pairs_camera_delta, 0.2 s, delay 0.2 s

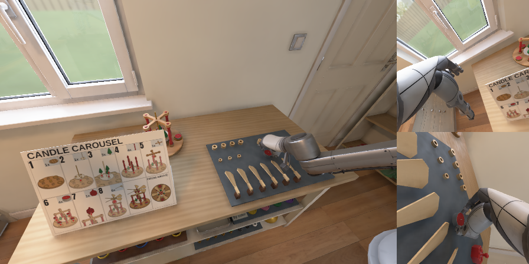R 340 98 742, 33 47 82, -65 -52 56, 19, tips 14 25 134, 17 74 135, 7 47 74, -11 43 66. L -539 -33 282, 1 75 66, 41 60 -69, 104, tips 9 10 133, 25 -112 135, 6 -113 135, -11 -113 131. Base. Camera 1389, 0 -75 -66

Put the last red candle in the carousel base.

R: position x=-66 y=-26 z=-19 rotation rx=+0.0 ry=-6.9 rz=-6.0 grip=-15 thumb thumb_x=+1 thumb_y=+8 thumb_z=-2 index index_x=+0 index_y=-7 index_z=-1 middle middle_x=+0 middle_y=+0 middle_z=-4 ring ring_x=+0 ring_y=+1 ring_z=-4 | L: position x=+0 y=+0 z=+0 rotation rx=+0.0 ry=+0.1 rz=-0.1 | base forward=+0 left=+0 turn_left=+0.0
